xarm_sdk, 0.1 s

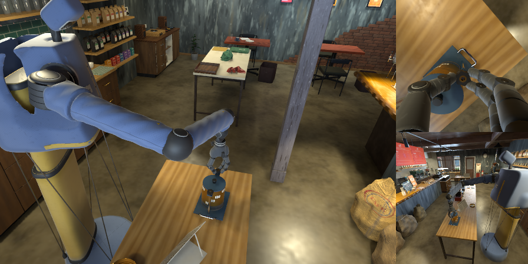R 814 -108 190, 1 -1 -100, 94 35 1, 21, tips 0 -23 177, 15 22 178, -15 19 177. Base. Camera 585 -1206 1146, 8 84 -53, 100 -8 3
arm.set_servo_cartesian([813.9, -108.3, 189.8, 179.7, 0.6, 110.3])
arm.set_gripper_position(116)
arm.move_thumb(0.0, -22.8, 176.6)
arm.move_index(15.2, 21.9, 177.8)
arm.move_middle(-15.2, 19.2, 177.4)
base.move(0.0, 0.0, 0.0)

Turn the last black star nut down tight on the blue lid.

arm.set_servo_cartesian([814.8, -106.1, 190.6, 179.5, 0.1, 90.3])
arm.set_gripper_position(32)
arm.move_thumb(0.0, -11.9, 172.7)
arm.move_index(15.2, 15.7, 175.8)
arm.move_middle(-15.2, 15.9, 176.3)
base.move(0.1, -0.1, 0.0)
